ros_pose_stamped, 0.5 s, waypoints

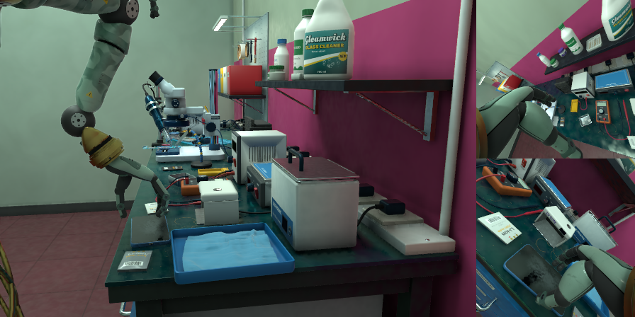R 308 -174 803, 0 0 -100, 74 -67 0, 53, tips 13 7 104, 18 72 106, 4 73 105. L 449 -30 1202, 0 0 -100, -100 0 0, 81, tips 13 10 103, 18 -89 104, 3 -89 105. Camera -161 -748 1045, 79 58 -19, 59 -81 -1
right_pose: {position: {x: 0.3079, y: -0.1741, z: 0.8028}, orientation: {x: -0.914, y: -0.406, z: 0.001, w: 0.000}}
right_gripper: {position: 0.0526}
right_thumb: {thumb_x: 0.0128, thumb_y: 0.0073, thumb_z: 0.1044}
right_index: {index_x: 0.0179, index_y: 0.0722, index_z: 0.1056}
right_middle: {middle_x: 0.0037, middle_y: 0.0727, middle_z: 0.1053}
left_pose: {position: {x: 0.4490, y: -0.0296, z: 1.2020}, orientation: {x: -0.707, y: 0.707, z: 0.001, w: 0.000}}
left_gripper: {position: 0.0806}
left_thumb: {thumb_x: 0.0127, thumb_y: 0.0103, thumb_z: 0.1033}
left_index: {index_x: 0.0178, index_y: -0.0890, index_z: 0.1043}
left_middle: {middle_x: 0.0035, middle_y: -0.0895, middle_z: 0.1053}

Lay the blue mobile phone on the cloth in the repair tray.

right_pose: {position: {x: 0.3159, y: -0.1794, z: 0.7964}, orientation: {x: -0.907, y: -0.422, z: -0.002, w: -0.004}}
right_gripper: {position: 0.0806}
right_thumb: {thumb_x: 0.0128, thumb_y: -0.0093, thumb_z: 0.1039}
right_index: {index_x: 0.0180, index_y: 0.0851, index_z: 0.1055}
right_middle: {middle_x: 0.0037, middle_y: 0.0888, middle_z: 0.1056}
left_pose: {position: {x: 0.4487, y: -0.0295, z: 1.2021}, orientation: {x: -0.707, y: 0.707, z: 0.000, w: 0.000}}
